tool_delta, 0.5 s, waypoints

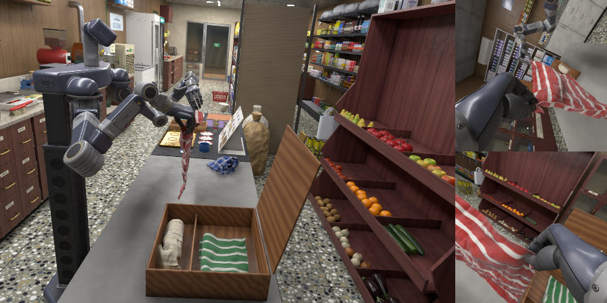R -135 342 1210, 14 91 39, 93 -26 26, 0, tips 15 40 125, 21 51 126, 3 48 126, -13 47 122, -27 49 110. L -140 343 1596, 40 79 -47, 22 42 88, 0, tips 12 -41 124, 20 -51 126, 5 -48 126, -12 -47 121, -28 -49 109. Base. Camera 745, 3 33 94, 100 -8 0

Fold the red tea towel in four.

R496519509t503522491i498486494m502494497r500500500l500501500 L484511510494498515500t506480492i499514494m500507497r500500500 B500500500
